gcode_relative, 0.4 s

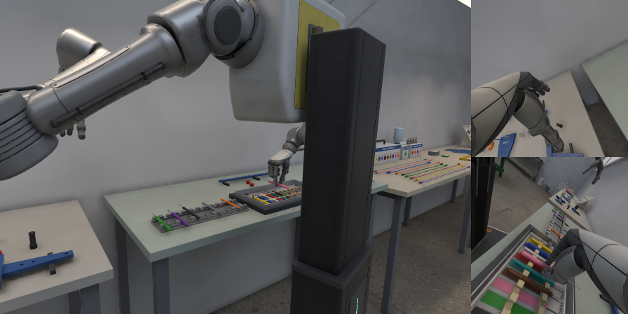R 287 -384 926, 1 8 -100, 26 96 8, 0, tips 17 39 134, 17 61 136, 7 47 72, -11 45 64. L 502 337 1174, 0 0 -100, -100 0 0, 104, tips 9 10 133, 25 -112 135, 6 -113 135, -11 -113 131. Base. Camera -341 658 1261, 63 -75 -18, -77 -64 2

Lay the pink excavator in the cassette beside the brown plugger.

T1 G91 G1 X-10.7 Y-38.3 Z-32.0 A0.0 B0.5 C-0.2 S0.0
T2 G91 G1 X-1.1 Y-0.8 Z0.7
